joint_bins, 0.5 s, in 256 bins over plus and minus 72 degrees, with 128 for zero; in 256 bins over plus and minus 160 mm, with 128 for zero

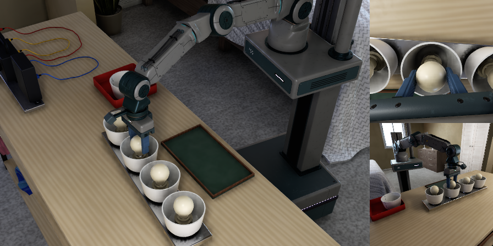R joints -12 75 21 35 -21 72 -170, 747 221 109, 1 1 -100, 24 -97 -1, 54. Torso joints 591. Camera 1050 1220 1087, -32 -69 -65, -91 42 0

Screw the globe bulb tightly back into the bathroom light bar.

126 127 121 128 134 127 173 115 128
